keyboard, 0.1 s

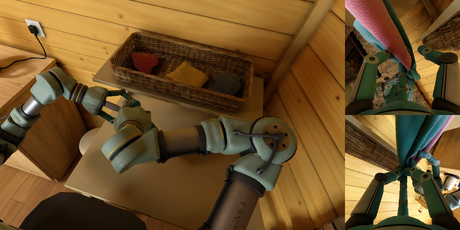R -79 486 389, -7 54 84, -100 1 -9, 3, tips 0 -6 148, 8 6 147, -9 8 147. L -101 535 416, 90 44 -8, 14 -11 98, 41, tips 0 45 147, 19 -11 146, -16 -10 146. Base. Camera 874, 6 79 61, 100 -7 0

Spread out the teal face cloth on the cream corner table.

R> z48
